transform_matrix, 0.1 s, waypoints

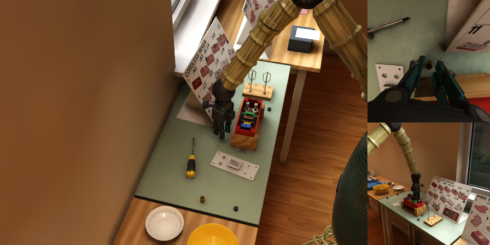R 677 -217 52, 1 -1 -100, -23 -97 1, 27. Base. Camera 286 888 1393, 31 -60 -74, -91 -42 -4
matrix: 0.973 -0.231 0.006 0.677 -0.231 -0.973 -0.008 -0.217 0.007 0.007 -1.000 0.052; gripper: 0.027
base: 0.000 0.000 0.000

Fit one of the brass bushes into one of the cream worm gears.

matrix: 0.975 -0.222 0.005 0.676 -0.222 -0.975 -0.010 -0.217 0.007 0.009 -1.000 0.036; gripper: 0.028
base: 0.000 0.000 -0.001
